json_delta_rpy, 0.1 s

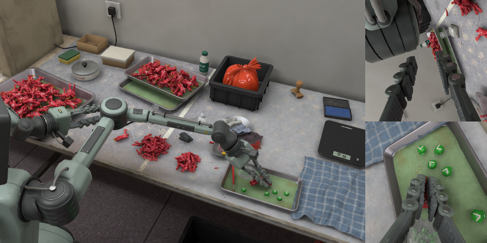R 401 -772 29, -11 -69 -72, -63 60 -49, 5. L 447 -193 209, 75 -60 -28, -13 29 -95, 32. Camera -468 -597 979, 76 10 -64, 14 -99 1

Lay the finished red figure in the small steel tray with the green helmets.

{"right": {"grip": 0.17}}
